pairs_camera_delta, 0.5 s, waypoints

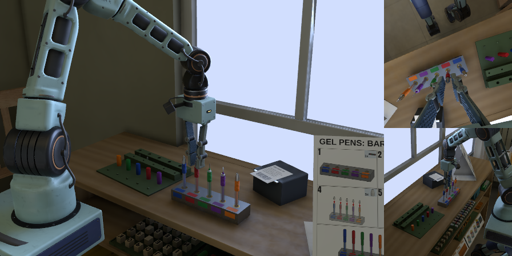R 12 88 1236, 1 94 34, -71 -23 67, 19. Camera 644, -1 -94 -34

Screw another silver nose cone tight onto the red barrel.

position x=+1 y=-1 z=+0 rotation rx=-0.7 ry=-61.7 rz=-22.5
